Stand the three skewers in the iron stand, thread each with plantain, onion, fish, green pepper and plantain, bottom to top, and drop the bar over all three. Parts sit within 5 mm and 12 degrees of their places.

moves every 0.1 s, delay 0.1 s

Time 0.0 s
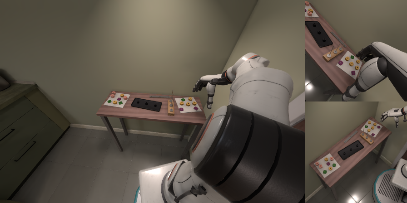C544 R580608373501600500478500598136t521485675i530648677m506649678r482650673l460647646e528534261

hold
B501502500
B505509500
B510518500
B515527500
B519535500
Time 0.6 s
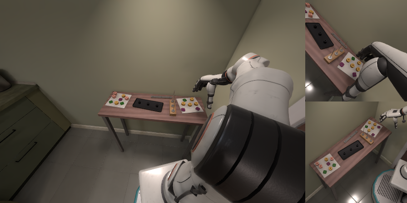C543 R580608373500600500478500598136t521484675i530648677m506649678r482650673l460647646e529534261

B524542500
B527548500
B530553500
B532557500
B532558500
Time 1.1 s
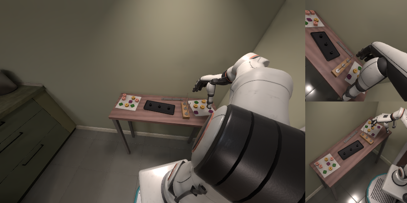C543 R580608373501600500478500598136t521484675i530648677m506649678r482650673l460647646e532534260

B532558500
B532558500
B532557500
B530554500
B527549500
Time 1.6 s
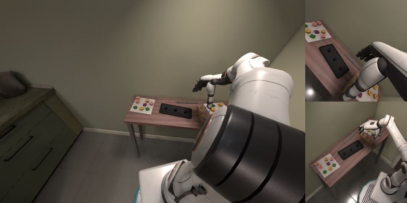C544 R580607373501600500478500598136t521484675i530648677m506649678r482650673l460647646e532534260

B524543500
B520536500
B516528500
B511519500
B506511500
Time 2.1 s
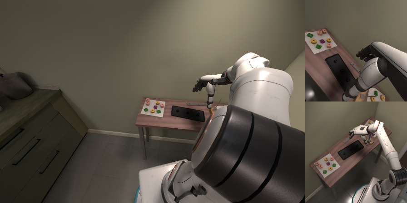C544 R580607373501600500478500598136t521484675i530648677m506649678r482650673l460647646e530534260

R502500499
hold
hold
hold
hold
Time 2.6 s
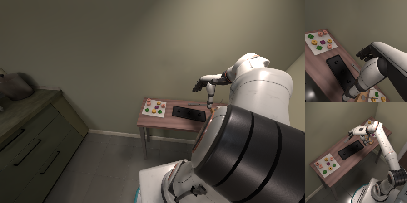C544 R580608373501600500478500598136t521484675i530648677m506649678r482650673l460647646e528534261

Rm500499500
Ri498500500m500483501r500491501l500499501
Ri495500500m501439481r500454496l502475509
Ri493500499m502420447r502415462l507431500
Ri494500499m503442437r503427433l510414462
Rm502478457r503465432l506444435
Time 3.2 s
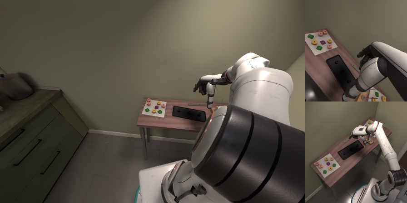C544 R580608373501600500478500598104t521484675i524648676m507572639r484574649l465591652e528534261

Rr501493463l502483445
Rm500499492r501499488
Rm500500494r500500497
Rr500500498l501500497
R502499500t500503501i500490502
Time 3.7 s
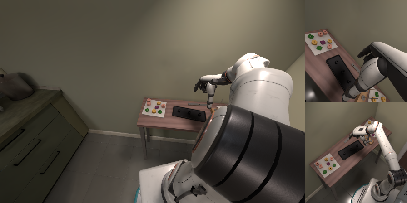C544 R580608373501600500478500598099t521484675i521648676m509562606r486557595l469555586e528534261

R510496503500500501500t500508501i500485502
R520494507500501503500t500511501i500483501
R534495512500501505500t500511500i500487500
R544498516500501507500t500512500i500488500
R549502517499502507500t500512500i500487500
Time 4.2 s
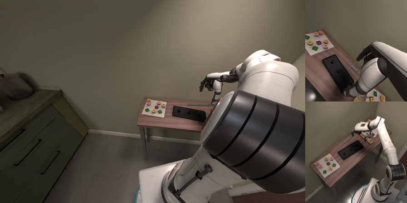C543 R591605377495600500479499598075t522498677i522626678m509562606r486557594l470555585e534533268

R549505517499502507500t500513500i500487500
R549507517500502507500t500512500i500488500
R549510517500502506500t500511500i500488500
R547513517500502506500t500511500i500488500
R546516517500502506500t500510500i500488500
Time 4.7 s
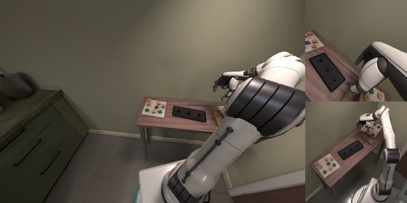C544 R616609386482598498482498598045t522517677i522606678m509562606r486557594l470555585e557540288

R545520516501502506500t500510500i500489500
R543524515501502506500t500510500i500488500
R537530512500502505500t499511500i500488500
R530538510500502503500t500511500i500495500
R517545506501501501500t500511500i500495500
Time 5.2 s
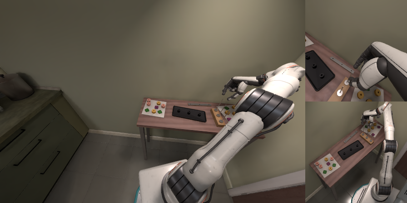C544 R638623394470595498485497599019t521534677i522587678m509561606r486557594l470555585e581557302

R506548502501501500500t500511500
R500549500t500504500i500498500
R499548500t500504499i501494499m500500499r500501499l500501499
R498540500t500502500i500499500m500501500r500501500l500501500
R498529499i500498499
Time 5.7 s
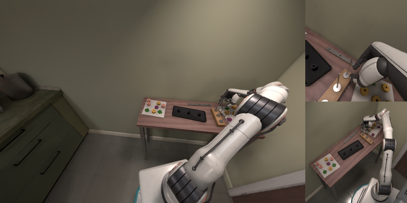C544 R641649396469595499486497599005t521546676i523582678m509562605r486557593l470556584e588566306

R499514499t501508498i501494498m500500497r500500498l501500498
R499504499t500503500i500502500m500499500r500500501l501499500
Rt500504499i500498500m500499499r500500499
Rt500507498i501494498m500500496r500501496l500501497
Rt499499501i499503501m500500501r500500501l500500501
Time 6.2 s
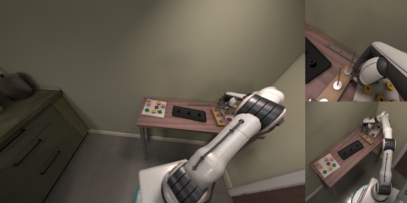C544 R641655396469595499487496599000t522551676i523579677m509561604r486557593l470555584e589567307

hold
R499498499r500500503l500500502
hold
R499498499
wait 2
R491501497
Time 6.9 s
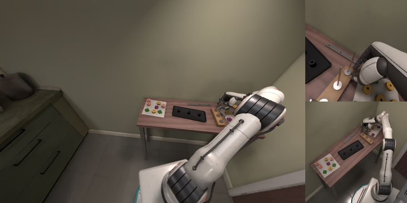C544 R641654396469595499487496599001t521549677i522583678m509562606r486557594l469556584e589567307

R484504496
R484504496
R490503497
R496503498
R498504499
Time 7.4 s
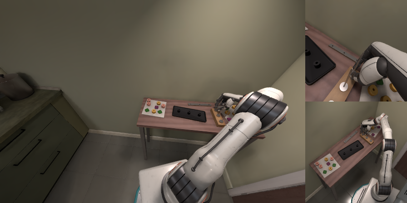C544 R636656394469595499487496599001t521549677i522583678m509562606r486557594l469556584e586563306

hold
hold
Rt500505500i500497500
Rt500507500i500495500
Ri501494500
Rt500507499i501494500
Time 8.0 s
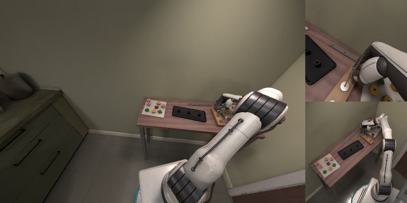C544 R636657394469595499487496599000t521552677i523581679m509562606r486557594l469556584e586563306

Rt501506498i501495498
Rt501513496i502489496m500500496r500500497l501500497
Rt502518493i503483493m500499495r500500496l501501496
Rt501517494i503482493m500500495r500500496
Rm500500495r500500496l501501496
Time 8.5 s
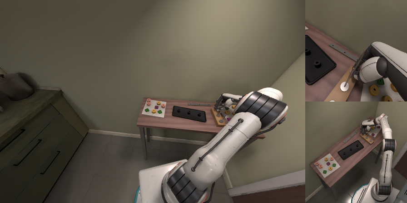C544 R636657394469595499487496599000t522556677i523579679m509561602r486557591l470556582e586563306

R499498499m500500495r500500496
R499494499m500500496r500501496l500501497
R499488499t501514495i503485494m500500496r500501496l500501497
R500484499t500509497i501490496m500500496r500501496l500501497
R500482500t500507498i501492497m500500496r499501496l500501497
